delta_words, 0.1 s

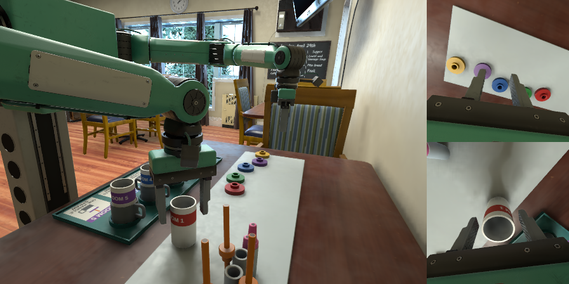R -50 254 396, 0 100 1, -92 0 -40, 70. L 228 167 760, 0 100 0, -23 0 -97, 42. Base. Camera 326, 1 28 96, 100 -2 0

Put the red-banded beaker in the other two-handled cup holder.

R right 0 close 26 L right 0 tipaway 0 B500500500
